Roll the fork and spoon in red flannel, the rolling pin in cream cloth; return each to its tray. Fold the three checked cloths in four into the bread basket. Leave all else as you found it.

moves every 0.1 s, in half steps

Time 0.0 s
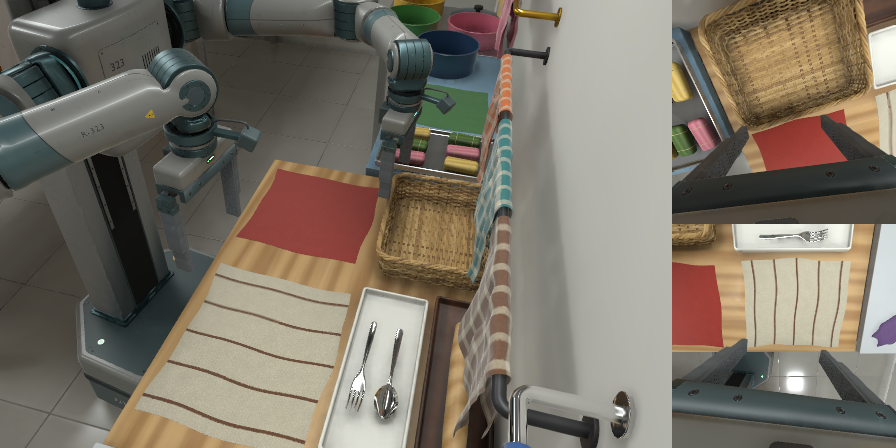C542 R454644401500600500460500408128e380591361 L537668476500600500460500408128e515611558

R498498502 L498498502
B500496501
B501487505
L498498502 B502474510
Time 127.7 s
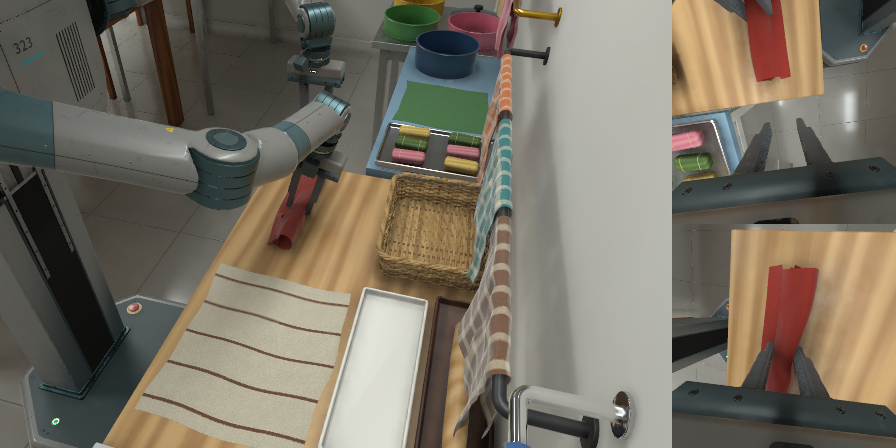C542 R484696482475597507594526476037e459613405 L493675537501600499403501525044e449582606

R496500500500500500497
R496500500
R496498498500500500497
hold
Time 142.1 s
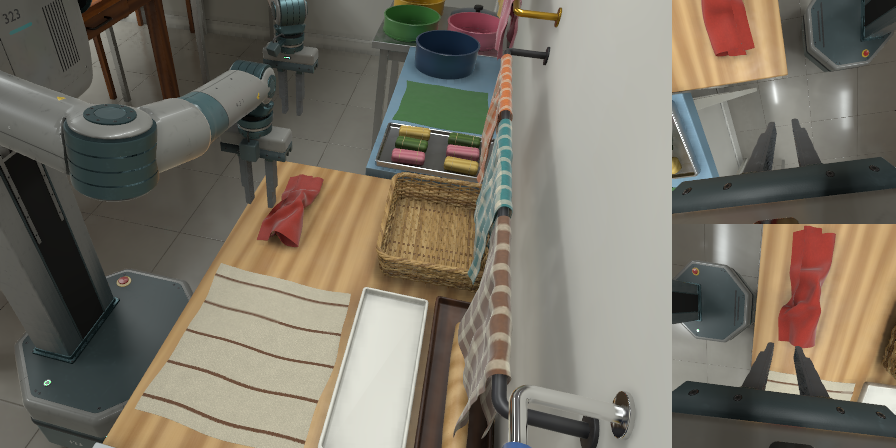C542 R466674460500600500597500475028e433591383 L477676555500600500403500526022e440582628

R496510504 L501506424
R494514503500500498491 L501508420500500500494e562494433
R494516503 L501508418
R493516505500500500494 L501510418500500500495
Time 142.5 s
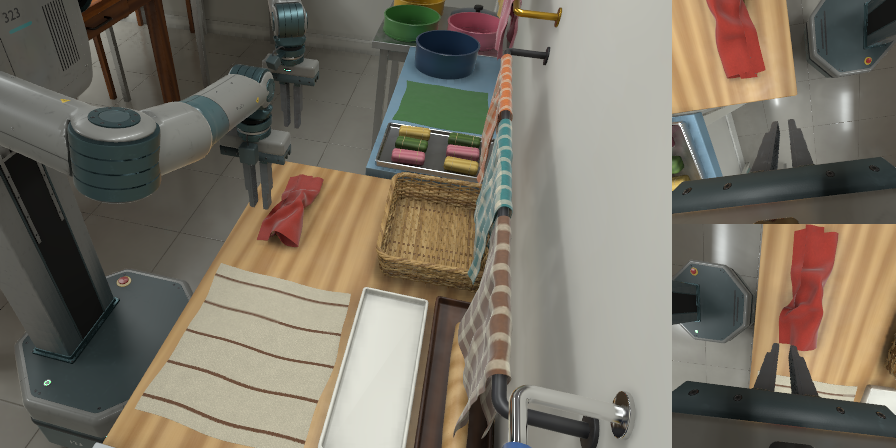C542 R465676461500600500597500475012e433592383 L478677541500600500403500526011e450581618

R495516506 L499510422
R495516506500500500497 L499512424
R496520504 L499514428
R496522504 L497518427500500500496
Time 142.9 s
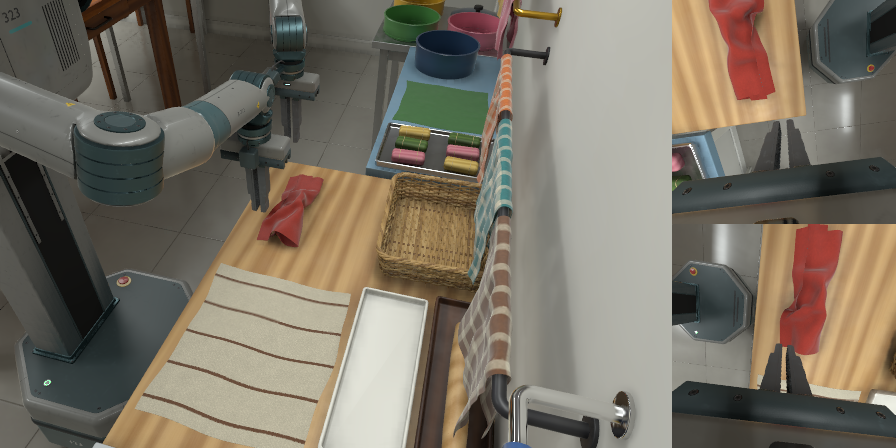C542 R465680462500600500597500475008e434594384 L478680528500600500403500526005e458582607

R498528504 L497524427e543512426
R497534506500500500492 L497532425500500500495
R497538506 L495538427
R497540506 L494540433
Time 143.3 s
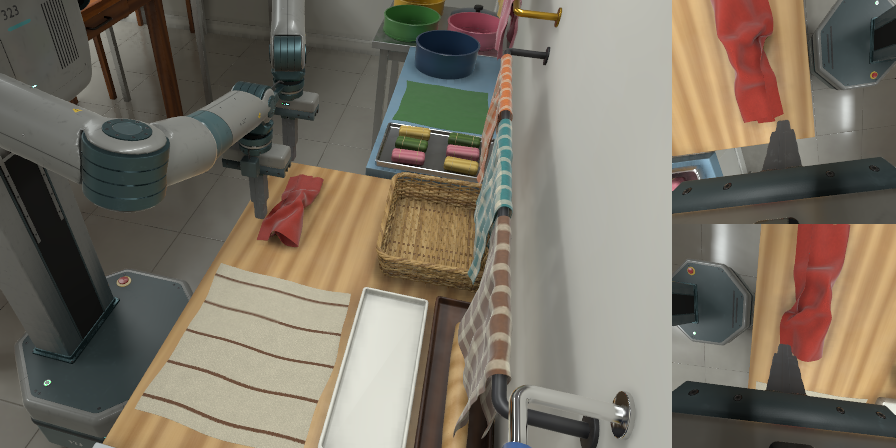C542 R465686463500600500597500475000e434598386 L478686516499600500403499525000e465585594

R498532504 L495534443
R498526502 L496526455
L496514474
R496506500 L497506488
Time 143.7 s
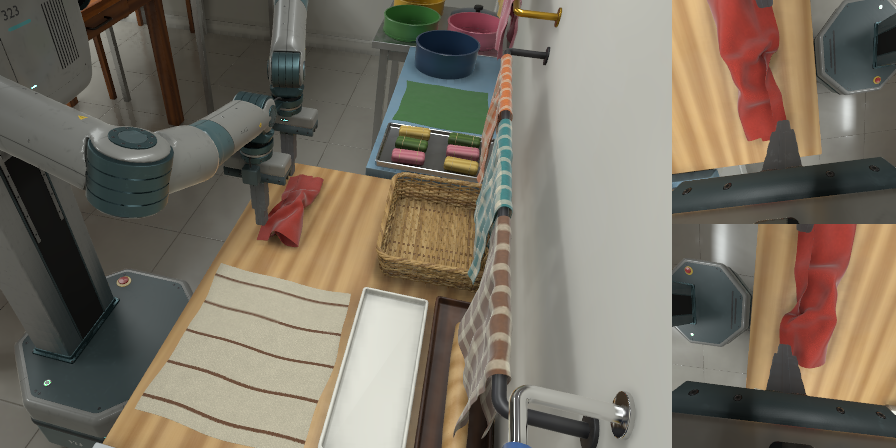C542 R465690463500600500597500475000e434601387 L477690509500600500403499525000e469589586

hold
hold
hold
R498506498 L498504500
R498516498 L498512500
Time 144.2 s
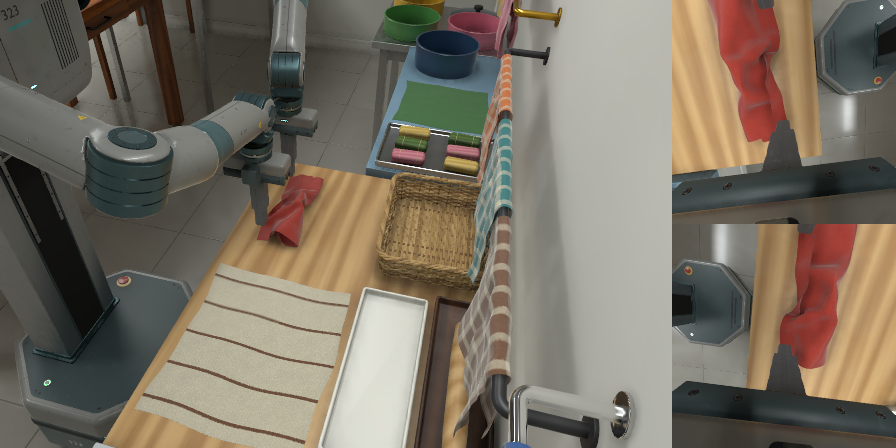C542 R465691463500600500597500475000e434601387 L477691509500600500403500525000e469589586

R496526496 L496522502
R496530496 L496526502500500498500
R496528498502500498500 L498526502
R496522498 L498520500
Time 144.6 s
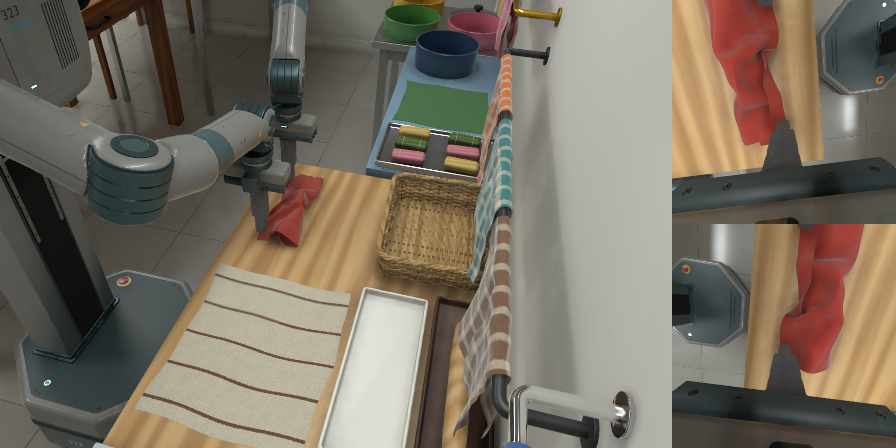C542 R465695463500600500597500475000e433605387 L477695509500600500403500525000e469592586

L498512500
hold
R498500498
hold
hold
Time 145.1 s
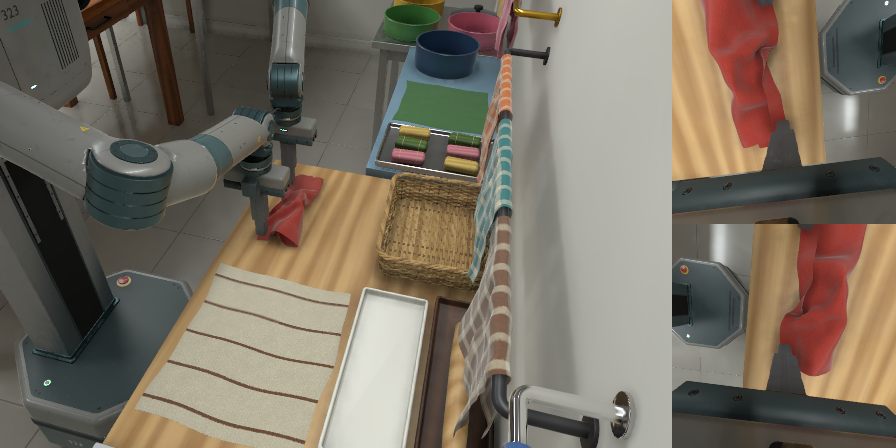C542 R465697462500600501597500475000e433606387 L477697509500600500403500525000e469593585

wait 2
R498500500 L498500500
R498502500
R498504500 L498502500
L498502498
R496502500 L498504498
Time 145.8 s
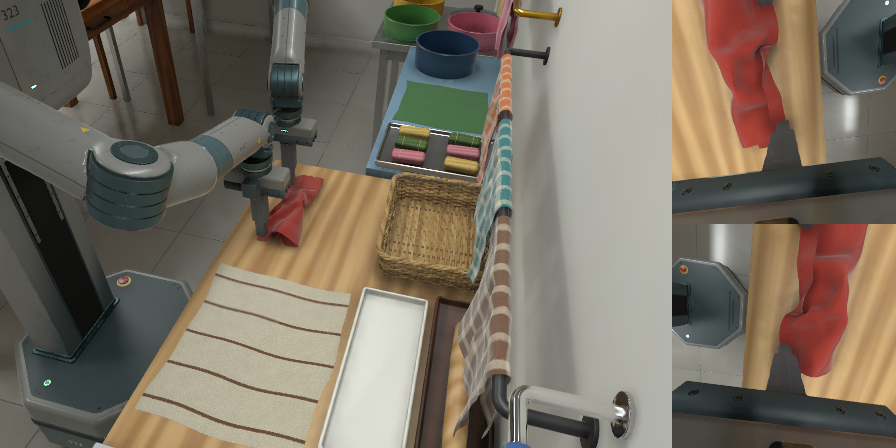C542 R465698463500600501597500475000e433606387 L477697509500600500403500525000e469593585

R496502500 L496504500
R494504499 L494504501
R490502501 L490504501
R484502503 L486504503
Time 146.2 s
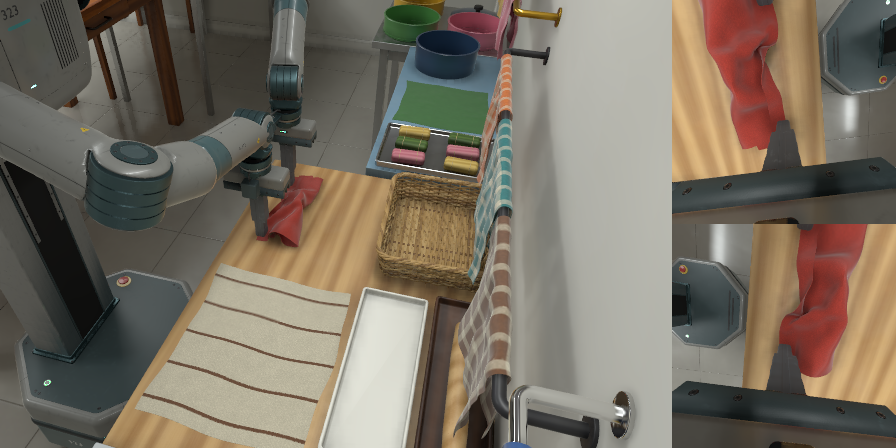C542 R464698463501600501597500475000e433606387 L477698509501600500403501525000e468594585

R482502502 L482502504
R480502502 L479502506
R478502504 L477502506
R478502504 L475502506
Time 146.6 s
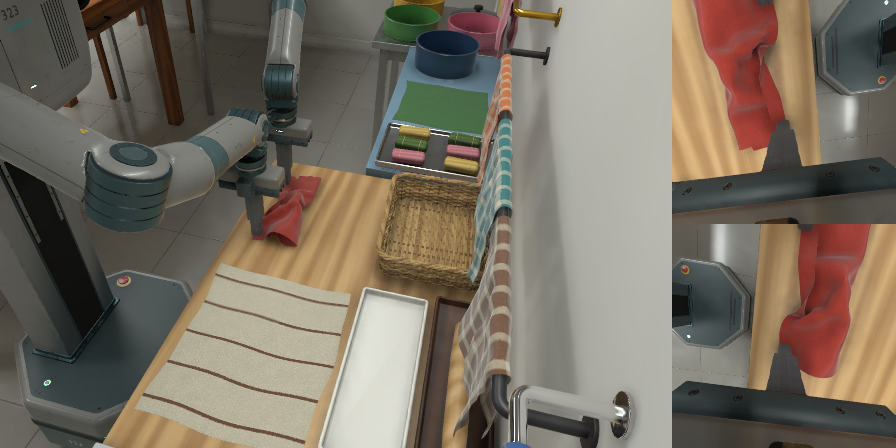C542 R461698463501600501597499475000e432607387 L474698510501600500403501525000e468594586

R476502504 L473502506
R475502506 L473502506
R473502506 L473504506
R473502506 L471502507
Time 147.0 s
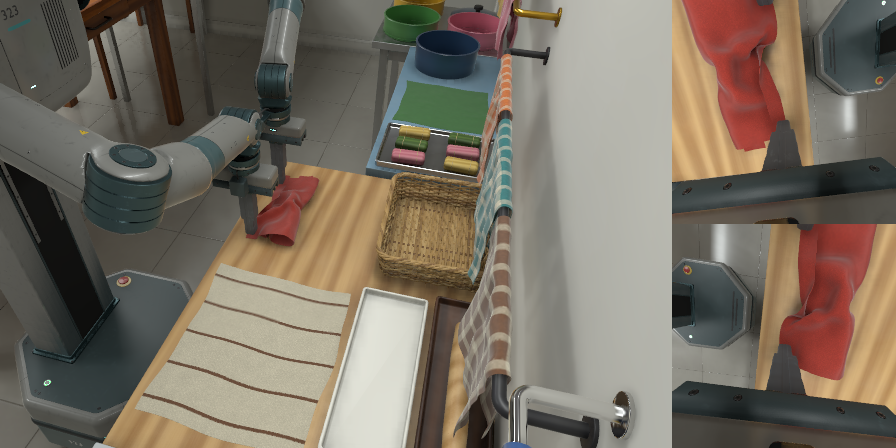C542 R458698464501600500597499475000e432607386 L471698511501600500403501525000e468595588

R473502506 L471502507
R473502506 L471502507
R473502506 L473504506
R476502504 L473504506
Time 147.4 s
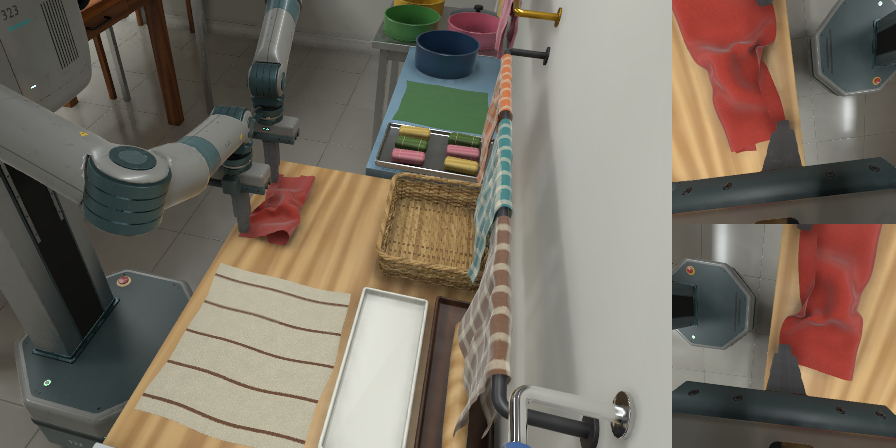C542 R454698465501600500597499475000e432608386 L467698512501600500403501525000e467595589

R478502504 L475504506
R478502504 L475502506
R480502504 L477504506
R482502504 L479504506
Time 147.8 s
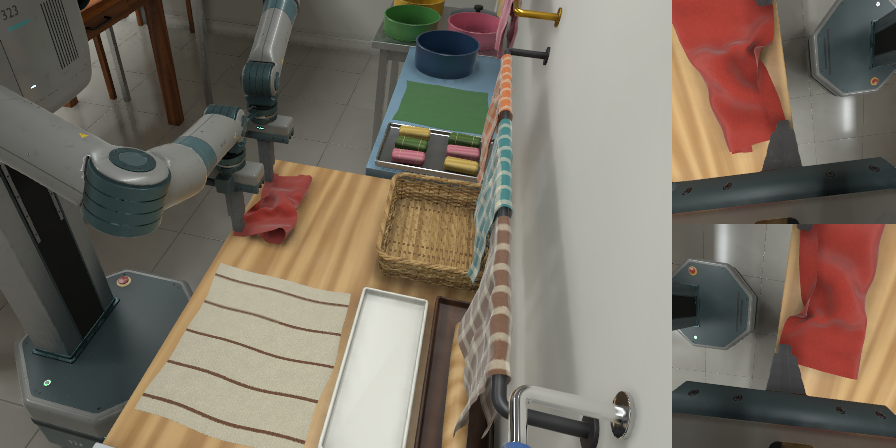C542 R451698466501600500597499475000e432609386 L464698512501600500403501525000e467596590

R484502503 L482504504
hold
hold
L494502501
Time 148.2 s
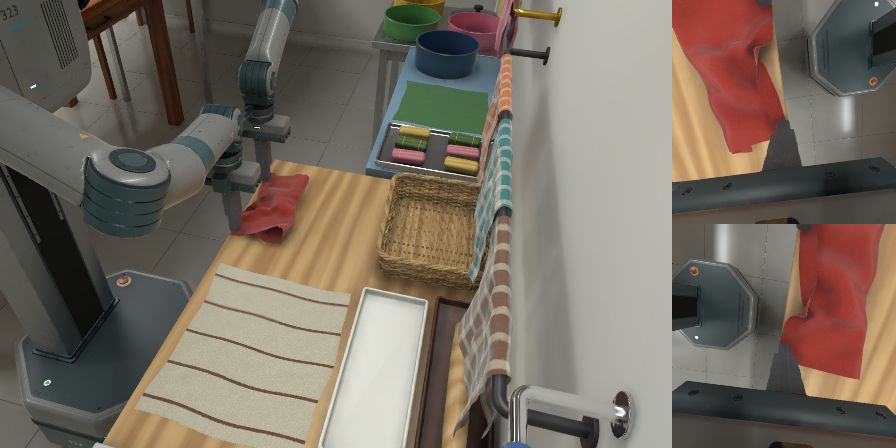C542 R449698466501600500597499475000e432609386 L462698513501600500403501525000e466596590

R496502500
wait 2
R498496500 L496496500
R498488502 L498490500
R502482502 L500484500
R504480500 L504480498
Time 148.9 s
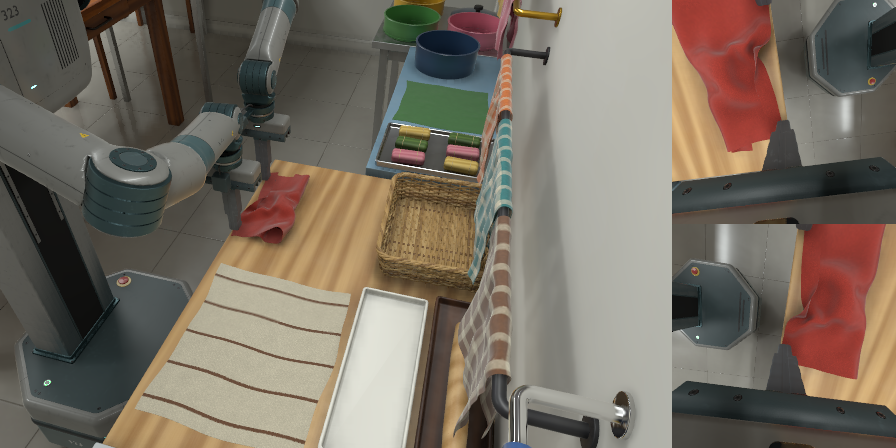C542 R449697467500600501597500475000e432608386 L462697513501600500403500525000e466595591

R514484497 L512484495
R523488492 L523490492
R531492491 L529494491
R529494491 L531498489
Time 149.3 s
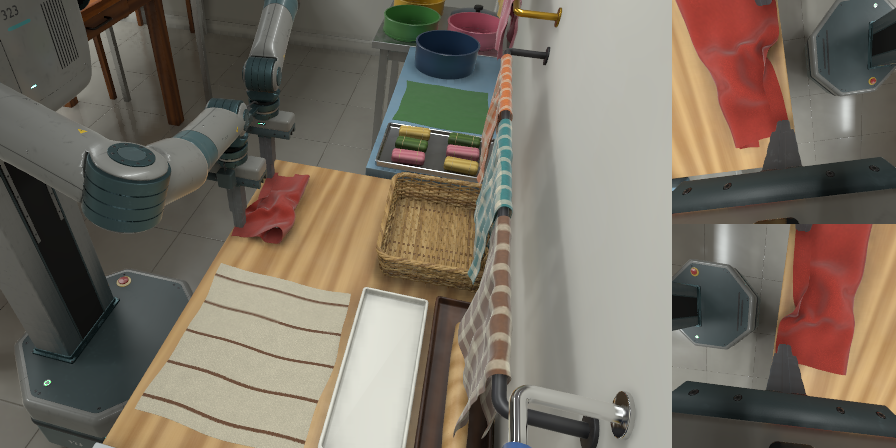C542 R453695466500600501597500475000e432606386 L465695512500600500403500525000e467594590

R521502494 L521502492
R508508497 L511508495
R502516498 L502512498
R498516498 L500514500
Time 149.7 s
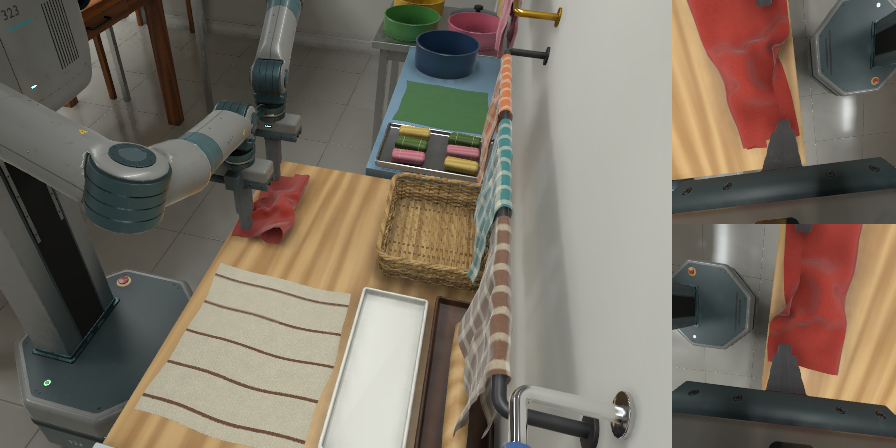C542 R456696465500600501597500475000e432607386 L468696511500600500403500525000e467595589

R498512500
L498504500
hold
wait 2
R498500498 L498500500
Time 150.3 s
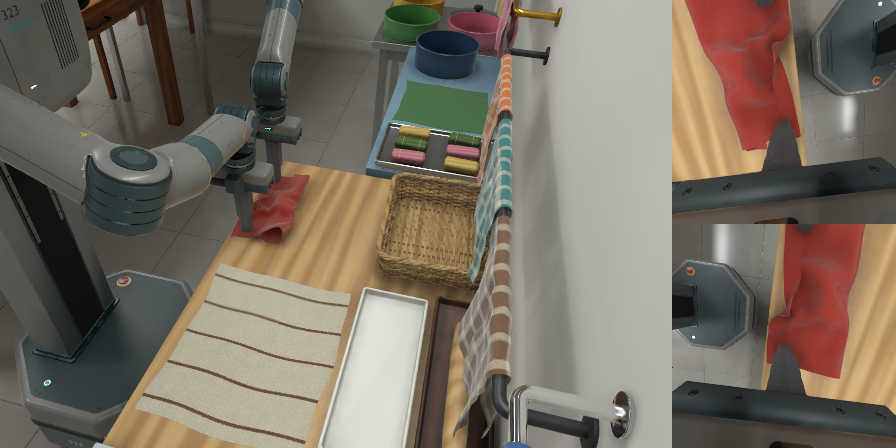C542 R456698465500600501597500475000e432608386 L468698511500600500403500525000e467595589

R498502498 L498502500
hold
R498504500 L498504500
hold
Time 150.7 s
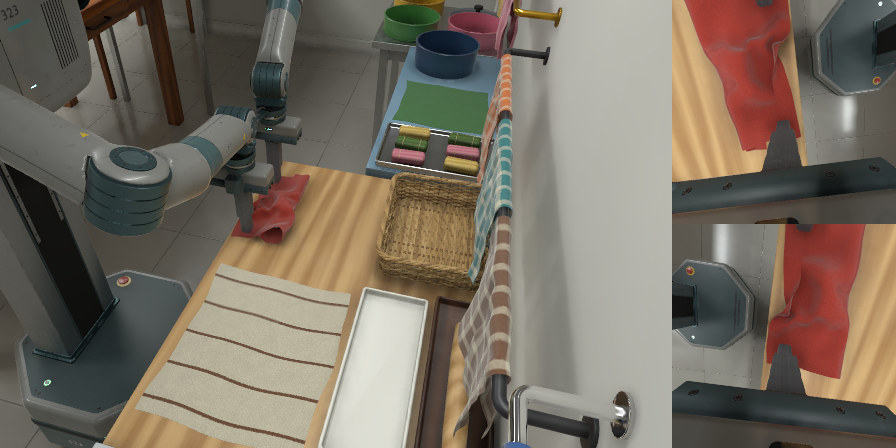C542 R456698465500600501597500475000e432608386 L468698511500600500403500525000e467596589

L496502500
R494502499 L494502499
R490502501 L490502501
R484502503 L484502503
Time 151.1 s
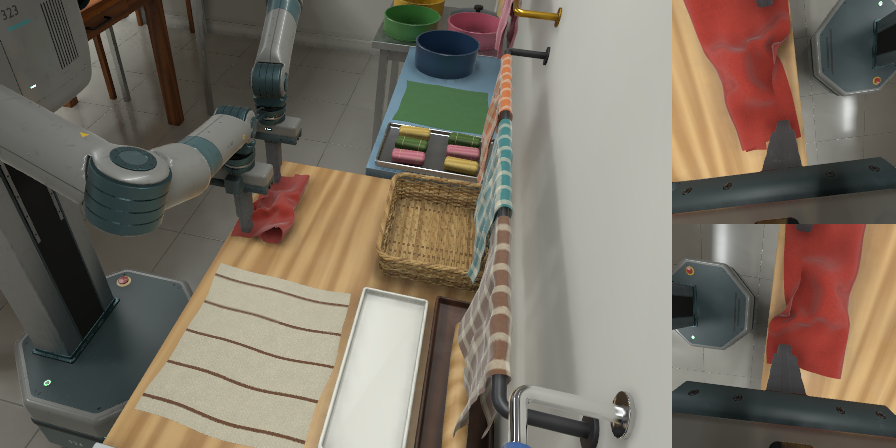C542 R456698465501600500597500475000e432608387 L468698511501600500403501525000e467596589

R480502504 L480502504
R476502504 L475502506
R476502504 L475502506
R476502504 L475502506
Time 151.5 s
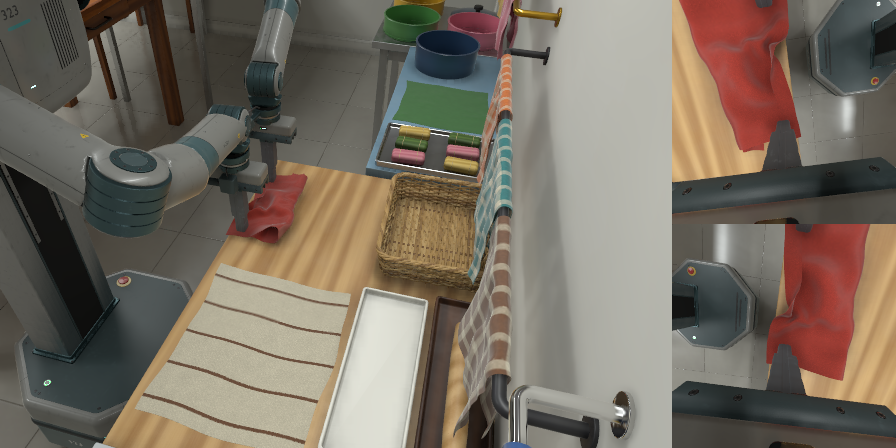C542 R453698466501600501597499475000e432609386 L465698512501600500403501525000e467596590

R476502504 L477502506
R478502504 L480502504
R482504502 L482502504
R486504503
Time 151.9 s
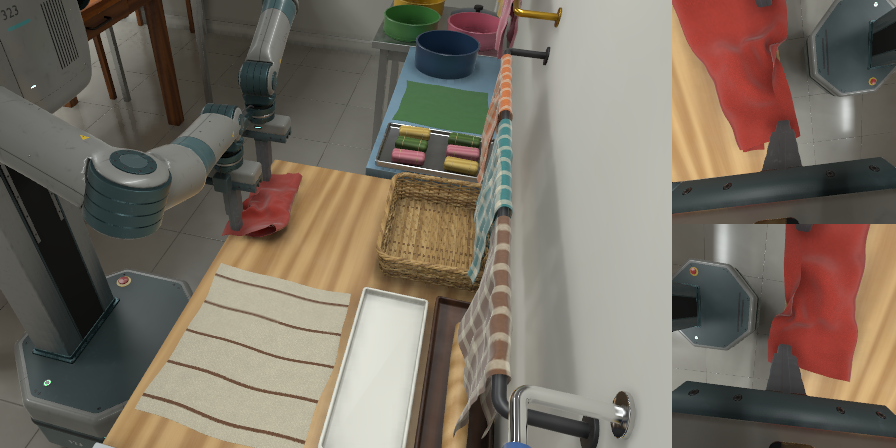C542 R450698467501600500597499475000e432610386 L462698513501600500403501525000e466597591

hold
hold
hold
R496502500
R496494500e500494502 L496492500e500492498
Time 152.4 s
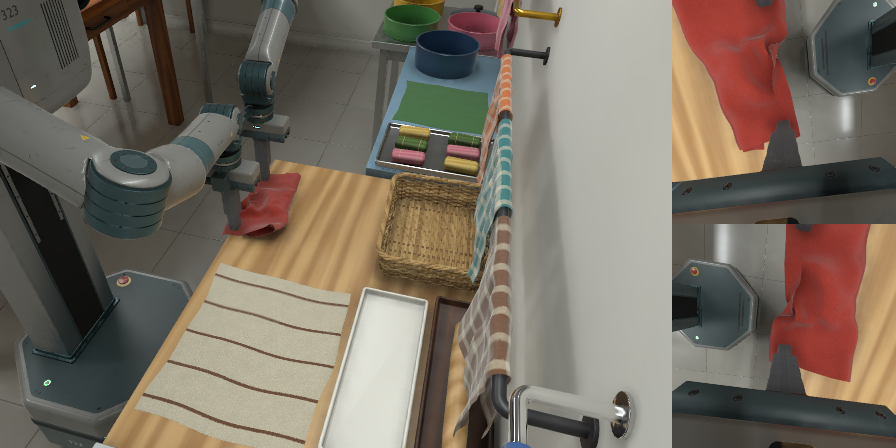C542 R449698467501600500597499475000e432610386 L461698513501600500403501525000e466597591

R496478500e500478500 L496476500e500476498
R498456500e500460500 L498456500e500458498
R498438500e500446500 L498438498e500446500
R498432498e500440500 L496434498e500440500
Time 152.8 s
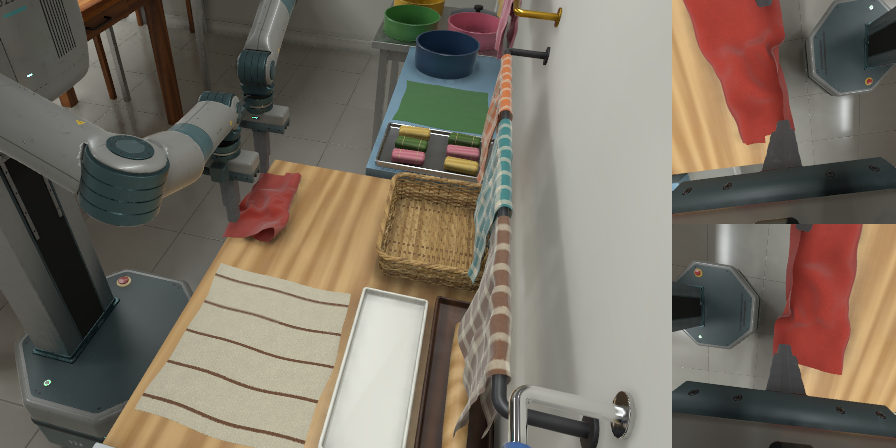C542 R449691467500600500597500475000e432604386 L461690513500600500403500525000e466591591

R496438498e500442500 L496436498e500442498
R498446498e500446500 L498444500e500446496
R498458500e500454502 L500458500e500454496
L498476500
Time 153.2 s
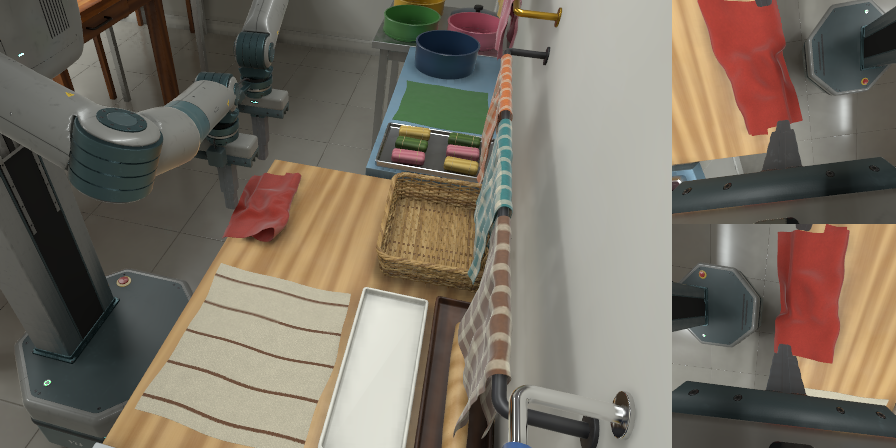C542 R449682467500600501597500475000e432594386 L461682513500600500403500525000e466581591

hold
hold
L498496498
hold
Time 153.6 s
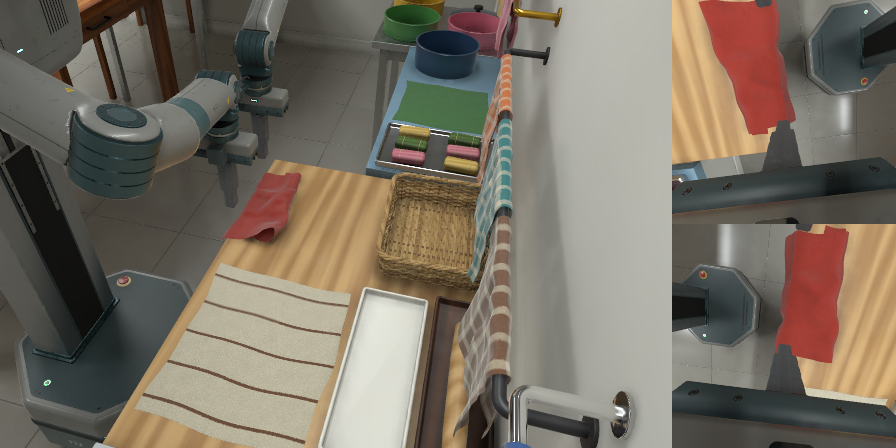C542 R449681467500600501597500475000e432593387 L461681513500600500403500525000e466580591

hold
hold
hold
R494500499497500494510 L494502501499500494510
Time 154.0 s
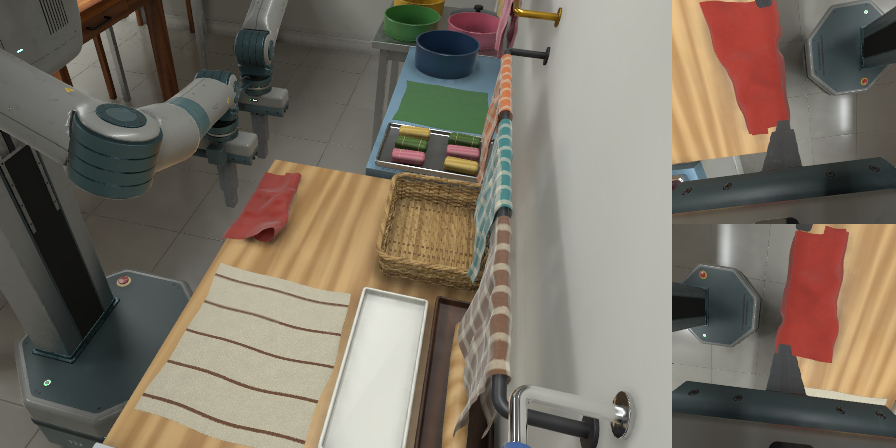C542 R449681467500600500597500475000e432593386 L461681513501600500403501525000e466580591

R490502501495500486500 L490504501497500486500
R484506503494500477500 L484508503494500477500
R482508502492500473507 L482508502492500473507
R480510502491500469500 L480510504491500469500
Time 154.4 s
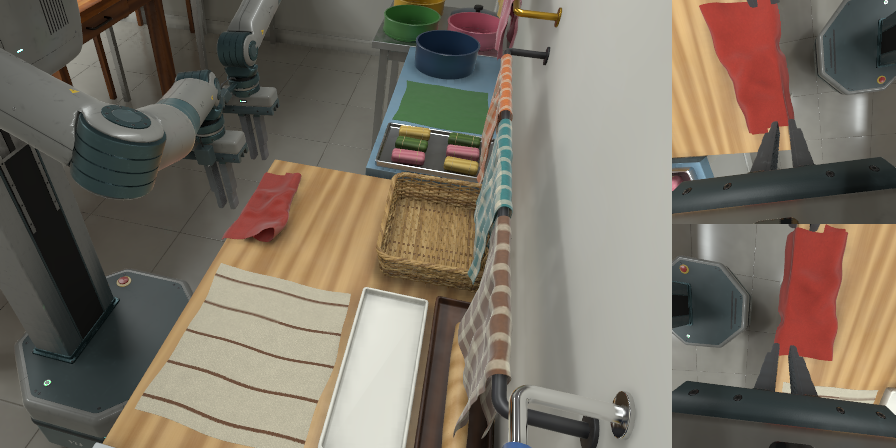C542 R447682467511599497596488475017e432594388 L459682514511599497404512525017e465583593

R480512504491500465507 L482512504491500467507
R480512504491500463500 L480514504491500465500
R480514504491500463506 L480514502489500463506
R482514504491500465500 L480514502489500463500
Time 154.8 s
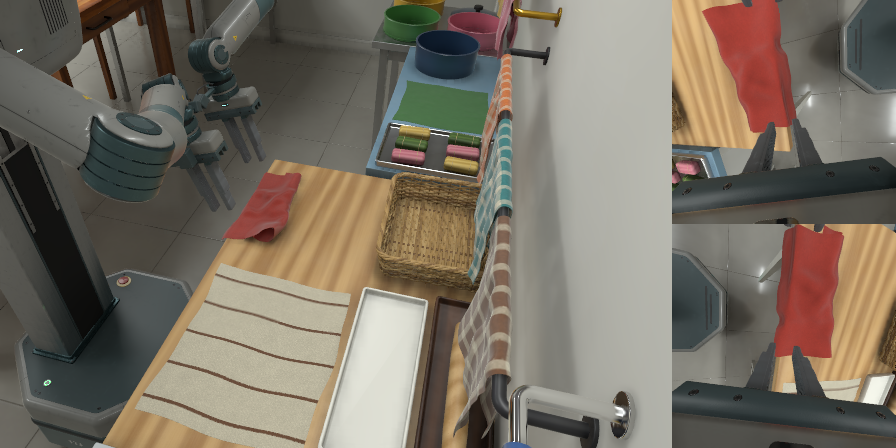C542 R444685468532594492591467476030e432599393 L456685515531595492408532524030e462591594

R482514504491500467506 L482514500489500465506e482562496
R482516502491500467500 L482516500491500467500
R484518503491500467507 L484518501491500467507
R484522503491500467500 L484522503491500467500
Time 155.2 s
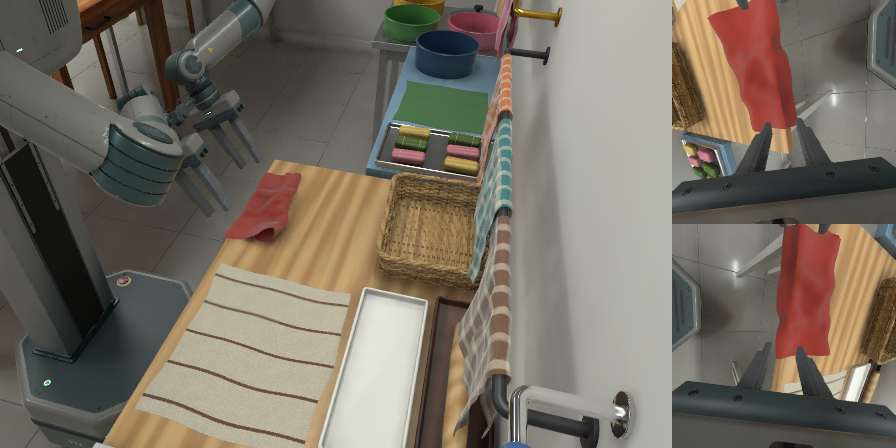C542 R441688469552584487582446479043e432607400 L453689515552585486418553521043e459603594

R484524503491500467506e493550556 L484524503491500467506e460582502
R484526505491500467500 L484526503491500467500e447590509
R484528503491500467505 L484528503491500467505e438590517
R486526503493500471500 L486526503493500469500e434584520
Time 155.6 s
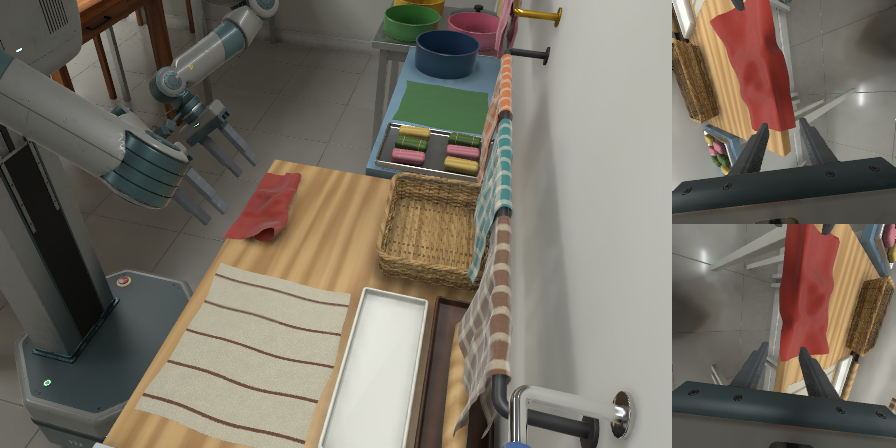C542 R439693470567572482569430482054e431617410 L451694516567572482430569518054e451618595

R486524503492500473500 L488524501493500471500e436572520
R490520501494500479500 L490518501494500477500e446556517
R490516501495500484500 L490514501495500484500e459540514
R494508499 L494506499497500490500e475522510
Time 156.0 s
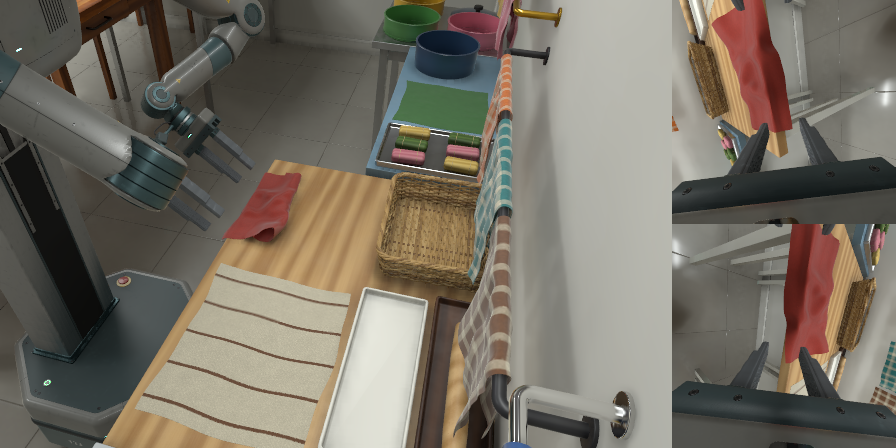C542 R437697470576562480560422484054e428624416 L449697516575563480439578515054e441629598

R496504500498500496503 L496502500499500494503
R498500498 L498500498500500498500
hold
L498498498
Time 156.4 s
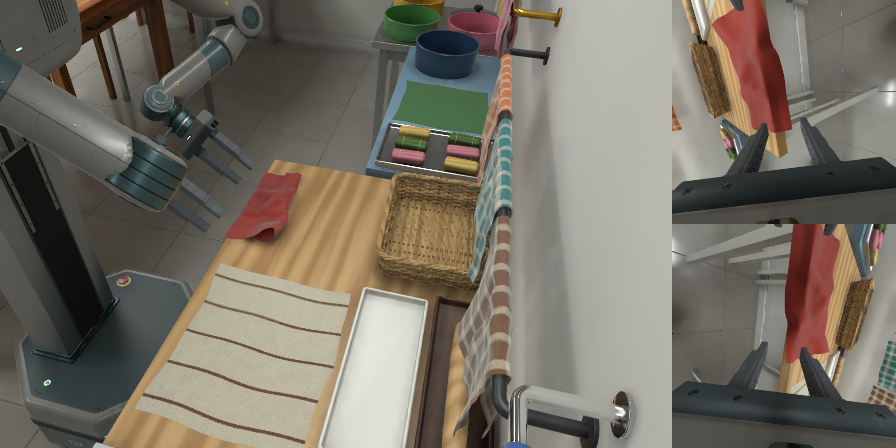C542 R437697470576562480560421485057e427625417 L449697516576562480440579515057e439630598

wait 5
R500500498
hold
hold
hold
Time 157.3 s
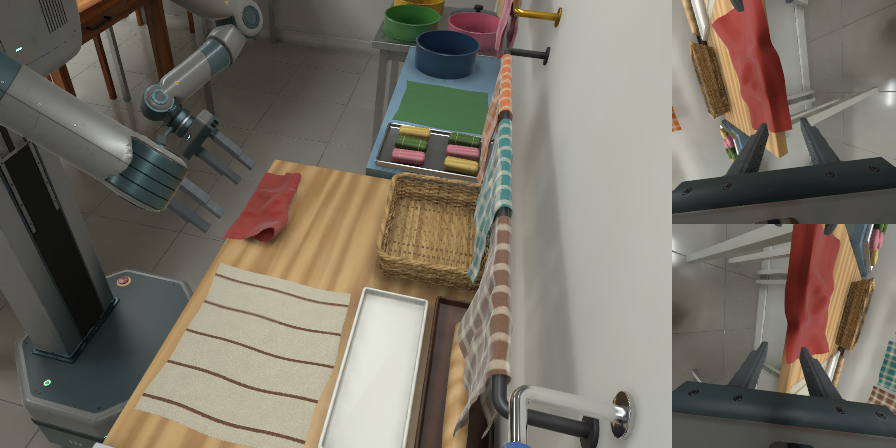C542 R437697470576562480560421485057e427625417 L449697516576562480440579515057e439630598

R505504488 L502504502500500500512
R516510479502500502497 L508512505502500502523
R525514470 L513518507
R531514467502500502500e496488451 L518520506502502502503
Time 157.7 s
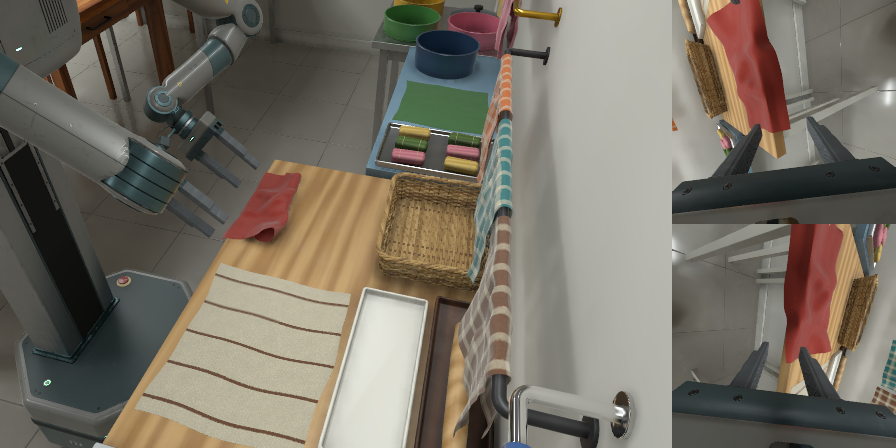C542 R440699467576562480560422484054e428623414 L451700517576563480439578516083e439630599

R535512469e487498445 L518522504
R537508471502500500496e481506442 L518522500
R532506477e480508450 L516520497
R526502482e484506460 L514516497
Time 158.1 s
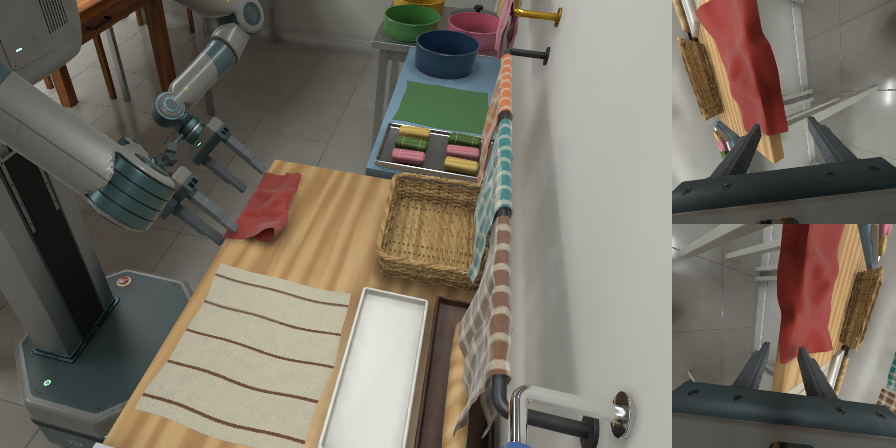C542 R447701462575563480561422484050e425624405 L454704517575563480439578516083e440629600

R517500489e490502477 L508510499
Re495500488
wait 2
L498498498
hold
L498498496
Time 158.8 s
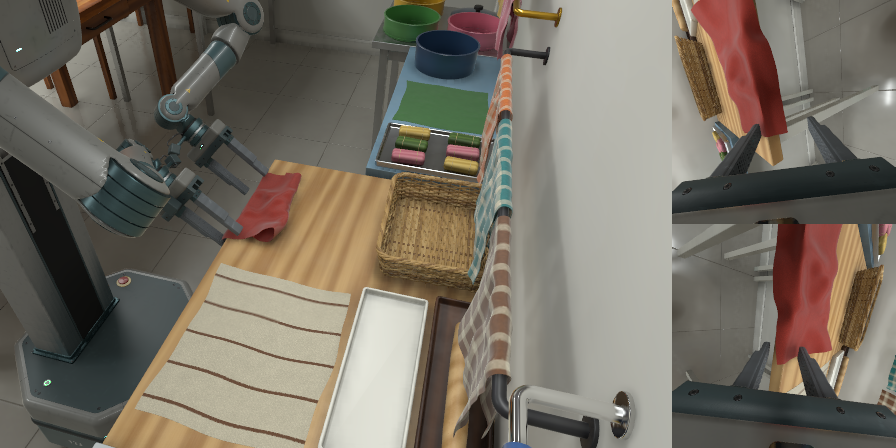C542 R448701461575563481561422484050e424624402 L455705517575563480439578516083e440628599

hold
hold
L498498498
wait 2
L498500500
L498502500
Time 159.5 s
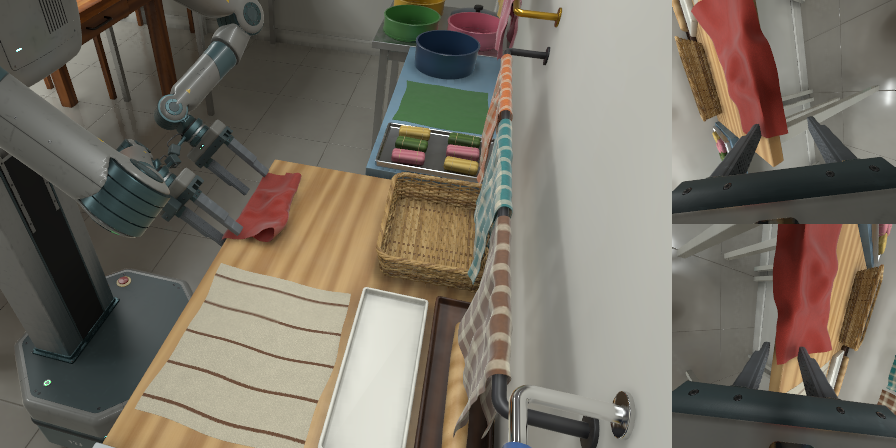C542 R448701461575563481561422484050e424624402 L455705517575563480439578516083e440629599

L498504500
L498506500
L498508498
L498508498
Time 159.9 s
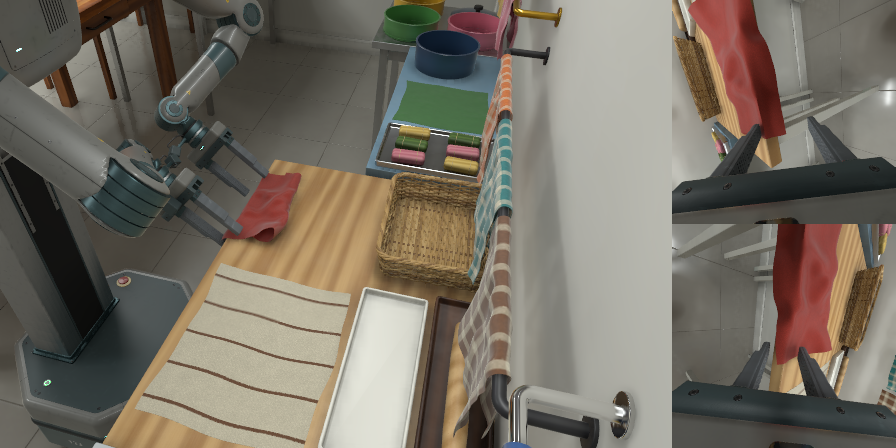C542 R448701461575563481561422484050e424624402 L455706517575563480439578516083e440629599

hold
L498498500
hold
hold
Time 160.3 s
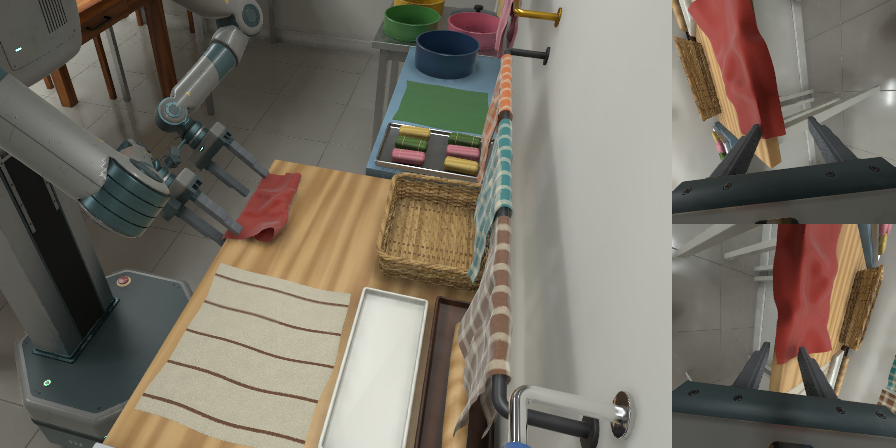C542 R448701461575563481561422484050e424624402 L455706517576562480440578516083e439629599

hold
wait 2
L500498498
L504500496
L509500495
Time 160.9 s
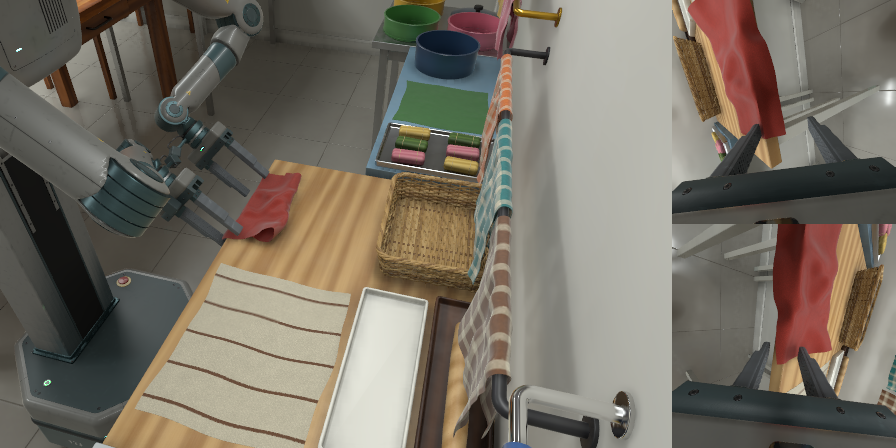C542 R448701461575563481561422484050e424624402 L456706517575563480440578516083e440629599

L512500495
L517500493
L521500494
L521498492
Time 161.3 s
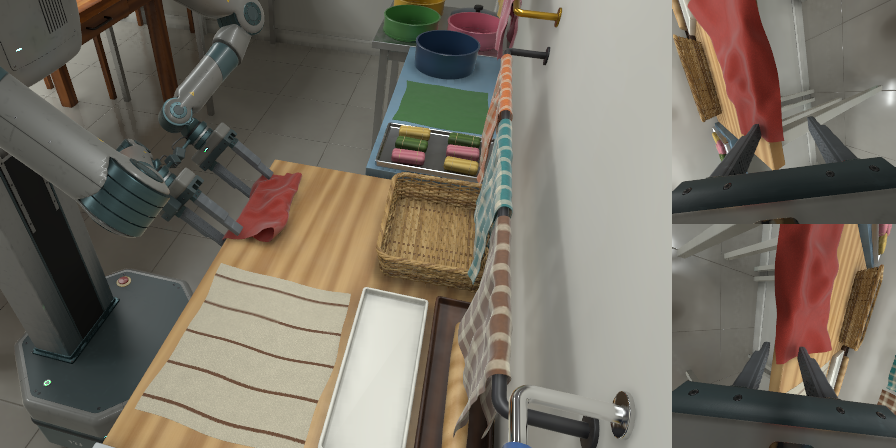C542 R448701461575563481561422484050e424624402 L458706516575563480440578516083e440628599

L521498494
L519500494
L514500495
L508500497
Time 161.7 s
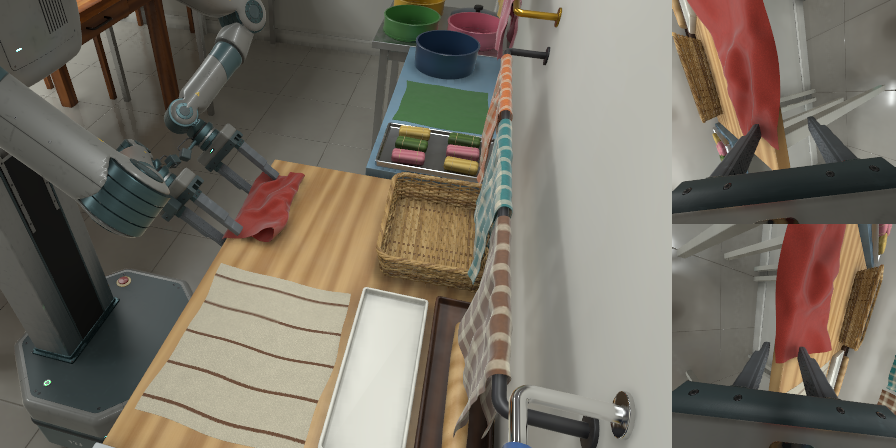C542 R448701461575563481561422484050e424624402 L462706515575563480440578516083e442627598

hold
hold
hold
hold
R498496500500500500496 L498490500500498502488
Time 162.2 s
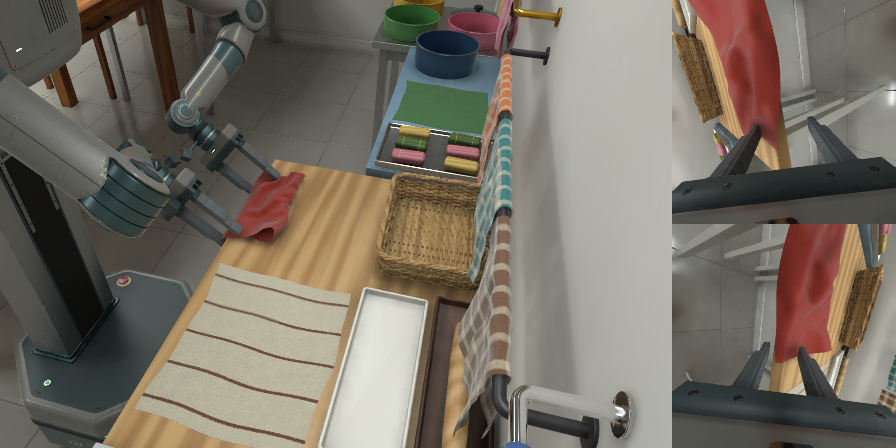C542 R448701461575563481561422484050e424624402 L463706515575563480440578516083e442627598

R498492500500500500490 L498482502500498502473
R498488500 L498476504e510484503
R498488500500500500494 L491482505502500504482
R496486500 L494472501
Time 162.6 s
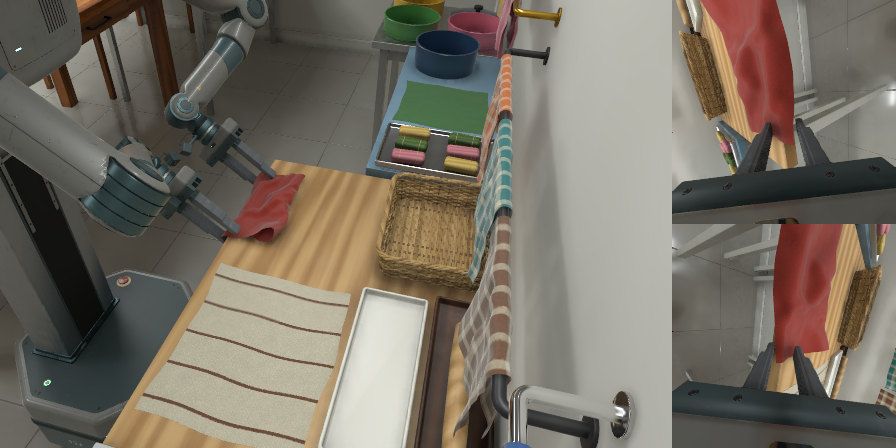C542 R448700461575563481561422484034e424623402 L463702515575563480439578516041e443625599

R494486501500500500493 L490474503500500502486
R492486501 L492472501
R492486501500500500492 L492476499500500500490
R490488499 L492480499500500500491
